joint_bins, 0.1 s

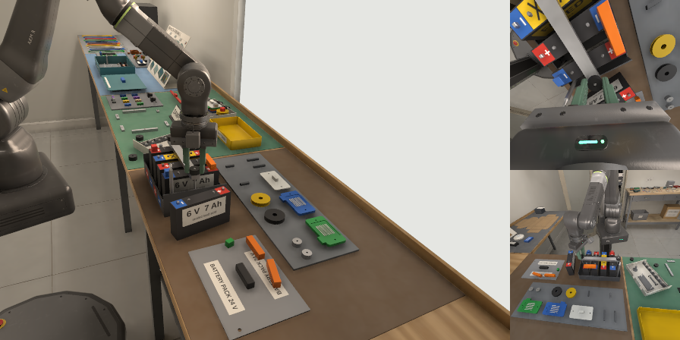R joints 33 38 92 0 50 96, 423 -309 978, 0 0 -100, 78 -62 0, 27. Torso joints 519. Base. Camera -27 -1010 1433, 60 64 -48, 75 -66 8

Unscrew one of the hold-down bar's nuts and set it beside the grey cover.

128 128 128 128 127 83 0 128 128 128 128
